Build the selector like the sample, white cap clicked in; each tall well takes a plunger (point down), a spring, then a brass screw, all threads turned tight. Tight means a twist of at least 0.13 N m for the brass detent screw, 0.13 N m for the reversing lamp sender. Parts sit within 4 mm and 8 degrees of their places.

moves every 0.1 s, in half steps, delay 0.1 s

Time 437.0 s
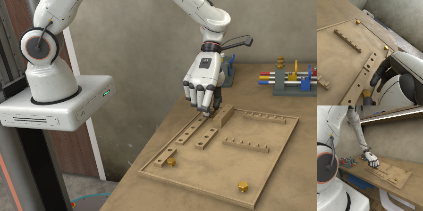C525 R530623494501600501453501412016t524540655i524593657m509562605r486557594l469555584e465490518

R498518501
R497508499
hold
hold
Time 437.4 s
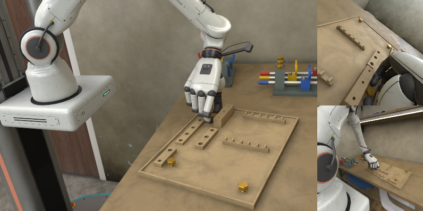C525 R530627494500600500454500411016t524540655i524593657m509562605r486557594l469555584e466491519

hold
Rt500505500i500497500
Rt500508500i501495500
Rt500506500
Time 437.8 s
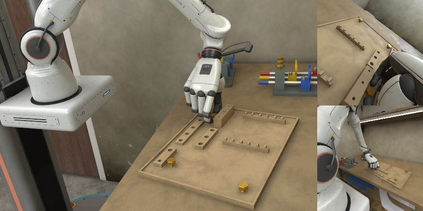C525 R530627494501600500454500411010t524544655i525590657m509562605r486557594l469555584e466491519

Ri501495500
Ri500495500
Rt500497499i500499499
Rt500500498i500498498m500500498r500500498l501501498
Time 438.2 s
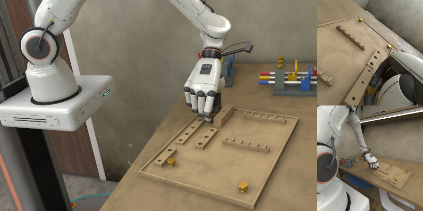C525 R530627494501600500454500411007t524546655i525586657m509562605r486557594l469555584e466491519

Rt501504497i501496497m500499495r500500496l501501496
Ri501495498r500500496
Rt501506499i501494498m500500495r500500496l501501496
Rt500505499m500500495r500500496l501501497
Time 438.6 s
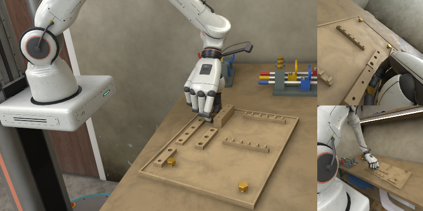C525 R530627494500600500454500411005t525547653i526585655m509561600r486557589l470556580e466491519

Rr500501496l501501497
Rt500506498i501494498m500500496r500501496l500501497
Rm500500496r500501496l500501497
Rm500500496r500501496l500501497
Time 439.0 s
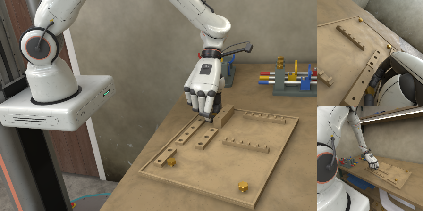C525 R530627494501600500454500411005t525547654i526585656m509561594r486558584l470558576e466491519

Rm500501496r500501496l500501497
hold
R497496499m500502498r499502498l500501498
R497486499
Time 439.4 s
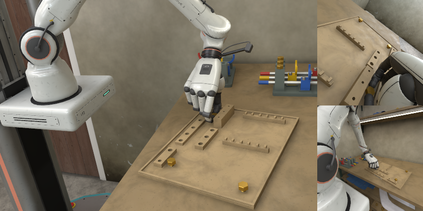C525 R530627494501600500454500411005t525547654i526585656m509563590r486559580l469559573e466491519

R498476501
R500474504502494499500
R502478510505486496500
R503482516506480493500
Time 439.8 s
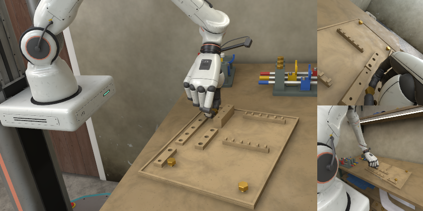C525 R530622496502600502459502409006t525547654i526585656m509563590r486560580l469560572e462487519

R503484521506474493500
R505484524507470492500
R505484526509468491500
R506484528510466493500
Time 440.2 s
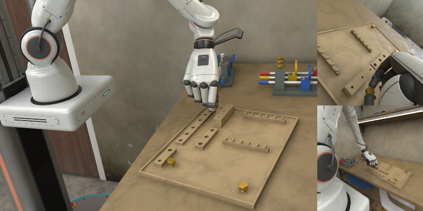C525 R532619501506599508480509402006t525547654i526584656m509563590r486560580l469560572e455481520

R507484530510466493500
R506484528510466493500
R506486528510466493500
R508486527511466495500
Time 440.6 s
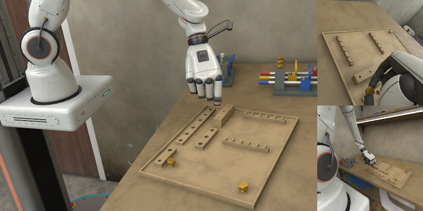C525 R534616508508598517507516402006t525547654i526584656m509563590r486560580l469560572e448477519

R509486529510464498500
R511486528510466498500
R509488529510466498500
R509486529508466498500
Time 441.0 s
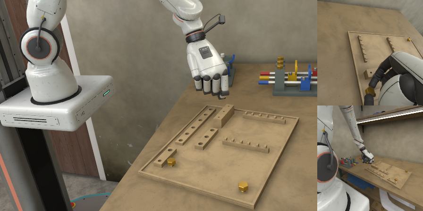C525 R537614516503597525533522408006t525547654i526584656m509563590r486560580l469560572e444474518

R511486528508464498500
R511486528506464499500
R512486530506464499500
R512486532505464497500
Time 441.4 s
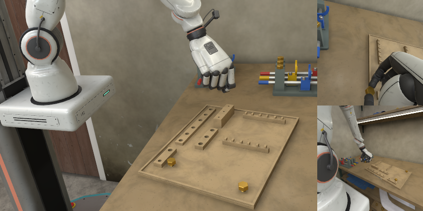C525 R539611523496596529557526422006t525547654i526584656m509563590r486560580l469560572e442473517

R512488530504464498500
R510488531503464501500
R511488533503466501500
R511488533502466499500
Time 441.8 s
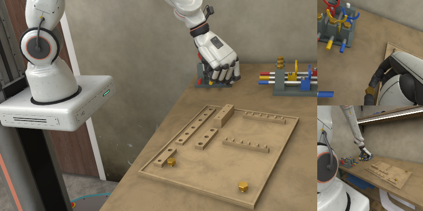C525 R542609530488595528576527441006t525547654i526584656m509563590r486560580l469560572e442473518

R511488533501464497500
R511486533501464497500
R511486533499464498500
R510488535498464496500
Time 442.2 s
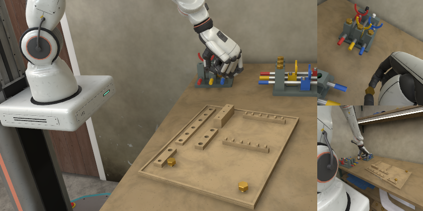C525 R544607537482596522590525464006t525547654i526584656m509563590r486560580l469560572e443474518

R510488535497464495500
R509488533497466495500
R509488533497466495500
R507490534498466492500
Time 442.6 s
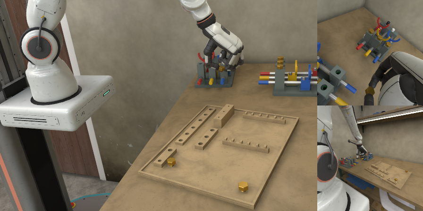C525 R547605545481597513597521489006t525547654i526584656m509563590r486560580l469560572e444474520

R507490534498466492500
R506488532498466492500
R507488534498466490500
R507490534499466489500
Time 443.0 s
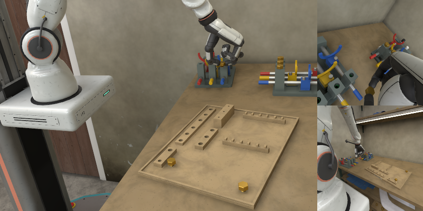C525 R549603552485599506598514515006t525547654i526584656m509563590r486560580l469560572e444475521

R504490533499466489500
R504490533501466488500
R504492533501466488500
R505494529501468488500
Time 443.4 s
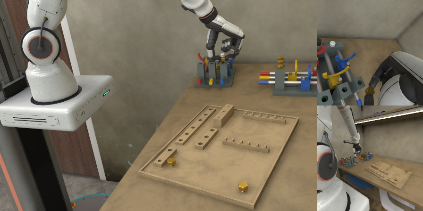C525 R551601560492600501591507540006t525547654i526584656m509563590r486560580l469560572e445475522

R505494529503470488500
R505496524504474489500
R504500518504478494500
R501508513505486496500
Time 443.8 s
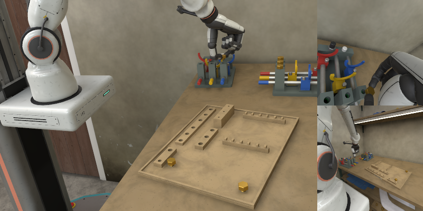C525 R553601565500600500580499559006t525547654i526584656m509563590r486560580l469560572e447476522

R498512505503494497500
R496508502502498499500
R497502499
hold
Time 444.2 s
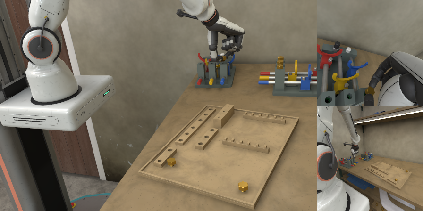C525 R553603566501600501579498561006t525547654i526584656m509563590r486560580l469560572e448477523

hold
hold
hold
R496500502501500502500
R496502502502500504500
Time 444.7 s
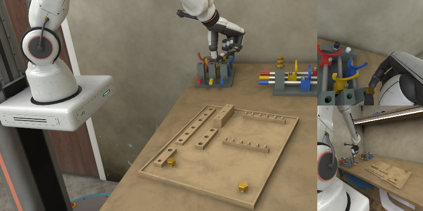C525 R553603566501600502579499561006t525547654i526584656m509563590r486560580l469560572e449477523

R498504501
R497504499
R497502499
R497502499
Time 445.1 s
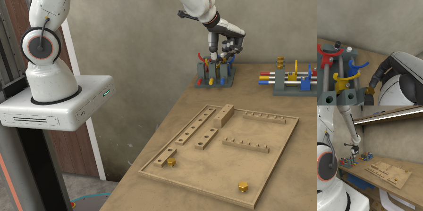C525 R553605566499600502579499561006t525547654i526584656m509563590r486560580l469560572e450478523

R497502499
R497504499
hold
hold
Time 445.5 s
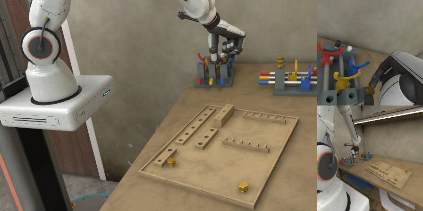C525 R553606566499600502580499561006t524547654i526584656m509563590r486560580l469560572e450478523

R496500500500506500500t501507498i501493497
R496500500500514500500t502510496i502490495r500501500
R497500499498522501500t502511496i502489495
R497500499498526501500r500501499
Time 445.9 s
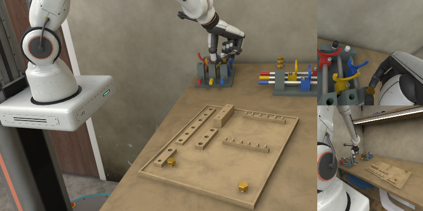C525 R553606566499600502585500552005t524547654i526584655m509563590r486561580l469560572e449478524

R496498500500526500500
R496498500500524500500
R496500500497520499500
R496500500497518499500
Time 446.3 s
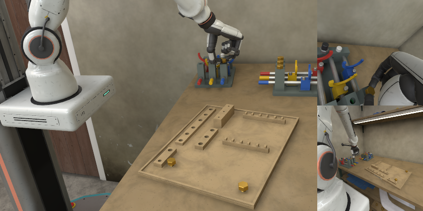C525 R553606566499600502593500536005t524547654i526584655m509563590r486561579l469560572e447477525

R496498500500516500500
R496498500500516500500
R496498500498516501500
R496498500498516501500
